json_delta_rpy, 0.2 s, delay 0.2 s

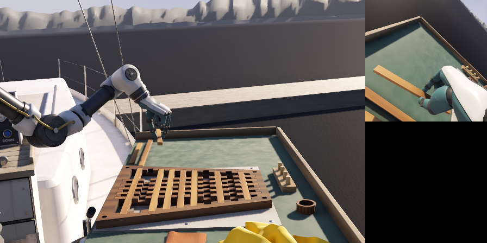R 579 -405 73, -3 3 -100, 62 -79 -4, 4, tips 15 32 124, 16 59 126, 7 45 64, -10 42 57, -21 41 52. Base. Camera -601 -1367 448, 79 58 -21, 58 -81 -5

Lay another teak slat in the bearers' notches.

{"arm": {"position": {"x": 2.3, "y": -22.9, "z": 0.3}, "rotation": {"roll": 2.9, "pitch": 3.2, "yaw": 5.7}, "grip": 0.00}}
